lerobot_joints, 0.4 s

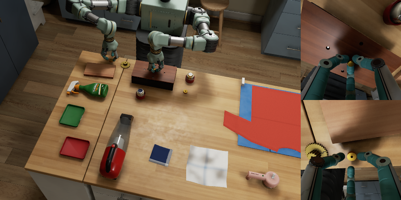R joints 119 57 -109 129 -106 102 -20, 373 -260 37, 0 0 -100, -54 -84 0, 33, tips 0 -24 146, 22 12 146, -21 12 146. L joints 108 18 -90 99 -110 114 15, 453 31 90, 0 0 -100, 87 -49 0, 9, tips 0 12 146, 10 -7 146, -11 -7 146. Torso joints 266. Base. Camera 1658 226 1439, -59 -10 -80, -22 98 3
{"right_j1.pos": 119.1, "right_j2.pos": 56.8, "right_j3.pos": -108.8, "right_j4.pos": 129.0, "right_j5.pos": -106.4, "right_j6.pos": 102.5, "right_j7.pos": -20.3, "right_grip.pos": 23, "right_thumb_x.pos": 0.0, "right_thumb_y.pos": -24.0, "right_thumb_z.pos": 146.1, "right_index_x.pos": 21.5, "right_index_y.pos": 12.5, "right_index_z.pos": 146.4, "right_middle_x.pos": -20.8, "right_middle_y.pos": 12.3, "right_middle_z.pos": 146.2, "left_j1.pos": 108.4, "left_j2.pos": 18.1, "left_j3.pos": -89.6, "left_j4.pos": 99.2, "left_j5.pos": -109.8, "left_j6.pos": 114.1, "left_j7.pos": 14.5, "left_grip.pos": 6, "left_thumb_x.pos": 0.0, "left_thumb_y.pos": 12.1, "left_thumb_z.pos": 145.7, "left_index_x.pos": 10.0, "left_index_y.pos": -6.7, "left_index_z.pos": 146.1, "left_middle_x.pos": -11.3, "left_middle_y.pos": -7.3, "left_middle_z.pos": 145.7, "t1.pos": 265.9, "forward.pos": 0.0, "left.pos": 0.0, "turn_left.pos": 0.0}

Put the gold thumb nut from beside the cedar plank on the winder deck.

{"right_j1.pos": 117.6, "right_j2.pos": 57.3, "right_j3.pos": -109.3, "right_j4.pos": 129.7, "right_j5.pos": -107.7, "right_j6.pos": 101.2, "right_j7.pos": -19.3, "right_grip.pos": 23, "right_thumb_x.pos": 0.0, "right_thumb_y.pos": -24.0, "right_thumb_z.pos": 146.1, "right_index_x.pos": 21.7, "right_index_y.pos": 12.5, "right_index_z.pos": 146.4, "right_middle_x.pos": -20.8, "right_middle_y.pos": 12.5, "right_middle_z.pos": 146.1, "left_j1.pos": 107.8, "left_j2.pos": 18.2, "left_j3.pos": -89.7, "left_j4.pos": 99.5, "left_j5.pos": -110.1, "left_j6.pos": 113.7, "left_j7.pos": 14.9, "left_grip.pos": 14, "left_thumb_x.pos": 0.0, "left_thumb_y.pos": -11.3, "left_thumb_z.pos": 131.0, "left_index_x.pos": -20.7, "left_index_y.pos": 9.7, "left_index_z.pos": 122.1, "left_middle_x.pos": 18.6, "left_middle_y.pos": 9.9, "left_middle_z.pos": 121.7, "t1.pos": 265.9, "forward.pos": 0.0, "left.pos": 0.1, "turn_left.pos": 0.0}
